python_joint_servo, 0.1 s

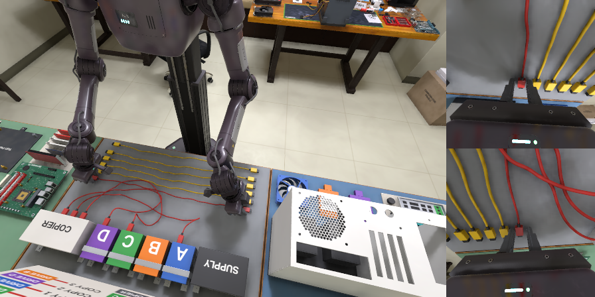R joints 9 13 -29 79 -1 -87 113, 462 -199 771, 3 -29 -96, 100 9 0, 25. L joints -4 18 -5 81 28 -79 73, 409 429 770, -3 39 -92, -100 -8 0, 25. Torso joints 838. Base. Camera 688 423 1540, -55 -16 -82, -29 96 1
right.servo_j([0.159, 0.233, -0.513, 1.371, -0.016, -1.511, 1.972])
right.gripper.move(0.025)
left.servo_j([-0.063, 0.317, -0.080, 1.418, 0.480, -1.378, 1.272])
left.gripper.move(0.025)
torso.move(0.838)
base.move(0.000, 0.000, 0.000)

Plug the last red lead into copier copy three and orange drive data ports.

right.servo_j([0.157, 0.234, -0.518, 1.364, -0.017, -1.501, 1.970])
right.gripper.move(0.000)
left.servo_j([-0.064, 0.312, -0.079, 1.411, 0.479, -1.368, 1.272])
left.gripper.move(0.000)
